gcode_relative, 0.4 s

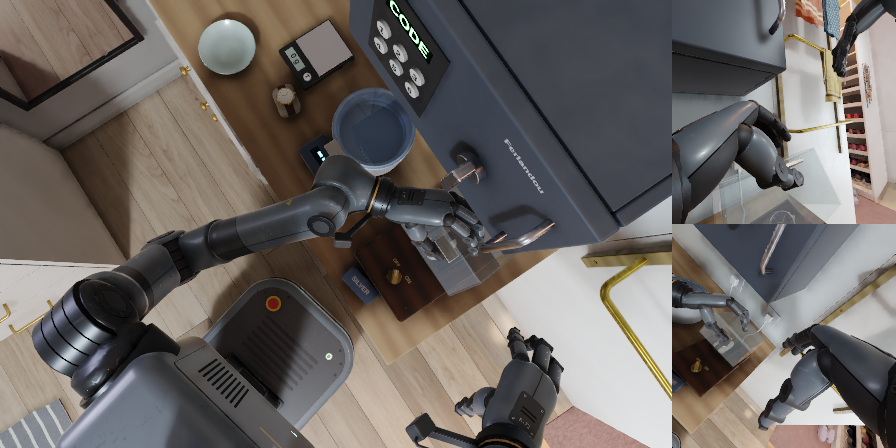R 386 -202 1208, 0 0 -100, 100 0 0, 96, tips 17 -13 122, 29 106 123, 6 107 125, -18 107 121. L 508 -80 1066, 3 -85 -52, -63 39 -67, 46, tips 17 -6 124, 25 -69 125, 6 -69 124, -14 -68 121. Camera 339 35 1906, 7 7 -100, 68 -73 0

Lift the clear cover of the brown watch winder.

T2 G91 G1 X34.3 Y-7.3 Z13.7 A1.4 B1.9 C3.6 S27.5
T2 M100 (thumb) 0.2 -15.0 -1.4
T2 M100 (index) -1.4 10.3 -1.7
T2 M100 (middle) 0.0 7.3 0.3
T2 M100 (ring) -0.5 2.1 0.0
